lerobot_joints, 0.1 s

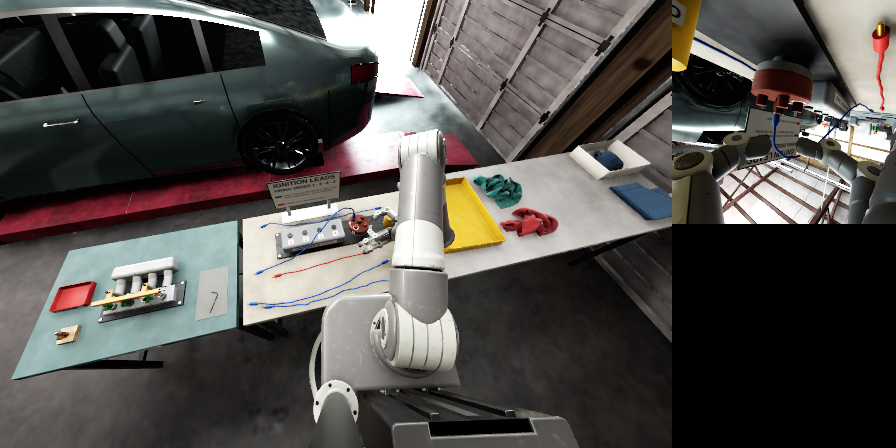R joints 7 69 -28 114 63 115 49, 535 -16 862, 46 81 -38, -89 44 -12, 26, tips 0 -26 158, 30 125 157, 0 24 160, -30 125 157. Torso joints 830. Base. Camera 9 154 1686, 54 -2 -84, -3 -100 0
{"j1.pos": 7.0, "j2.pos": 69.4, "j3.pos": -28.0, "j4.pos": 113.9, "j5.pos": 62.9, "j6.pos": 114.8, "j7.pos": 48.8, "grip.pos": 17, "thumb_x.pos": 0.0, "thumb_y.pos": -26.0, "thumb_z.pos": 157.6, "index_x.pos": 30.3, "index_y.pos": 124.9, "index_z.pos": 156.5, "middle_x.pos": 0.0, "middle_y.pos": 23.5, "middle_z.pos": 159.7, "ring_x.pos": -30.3, "ring_y.pos": 124.8, "ring_z.pos": 156.9, "t1.pos": 830.3, "forward.pos": 0.0, "left.pos": 0.0, "turn_left.pos": 0.0}

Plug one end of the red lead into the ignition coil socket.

{"j1.pos": -1.1, "j2.pos": 65.1, "j3.pos": -35.6, "j4.pos": 121.2, "j5.pos": 68.0, "j6.pos": 107.7, "j7.pos": 46.8, "grip.pos": 17, "thumb_x.pos": 0.0, "thumb_y.pos": -25.9, "thumb_z.pos": 157.7, "index_x.pos": 30.3, "index_y.pos": 124.8, "index_z.pos": 156.6, "middle_x.pos": 0.0, "middle_y.pos": 23.4, "middle_z.pos": 159.8, "ring_x.pos": -30.3, "ring_y.pos": 125.8, "ring_z.pos": 156.6, "t1.pos": 829.1, "forward.pos": 0.0, "left.pos": 0.0, "turn_left.pos": 0.0}
